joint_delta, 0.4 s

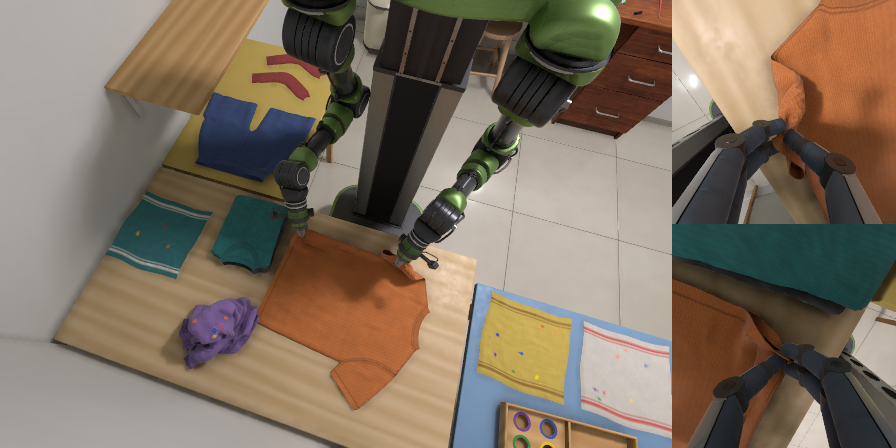R joints 11 -33 134 24 -70 142, 301 -221 56, -4 0 -100, -90 -43 3, 0, tips 0 -6 147, 12 6 148, -12 5 148. L joints -22 -29 137 6 -71 172, 310 116 88, -4 0 -100, 87 -50 -4, 0, tips 0 6 146, 12 -6 148, -12 -5 147. Torso joints 587. Base. Camera 685 5 1081, -39 -11 -91, -31 95 1

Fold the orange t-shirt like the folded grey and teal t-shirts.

R498531473491457521500t500517491i500487494m500486494 L518560463517433497501t500475485i500521489m500520490 B500500500
